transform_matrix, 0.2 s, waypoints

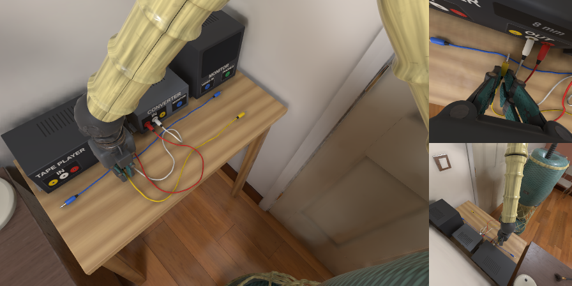R 673 73 46, 2 1 -100, 1 -100 -1, 10. Camera 326 152 679, 34 -42 -84, -68 -73 9
matrix: 1.000 0.013 0.018 0.673 0.013 -1.000 0.013 0.073 0.018 -0.013 -1.000 0.046; gripper: 0.010

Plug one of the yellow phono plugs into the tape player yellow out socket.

matrix: 0.999 0.023 0.025 0.680 0.023 -1.000 0.017 0.074 0.025 -0.016 -1.000 0.046; gripper: 0.000
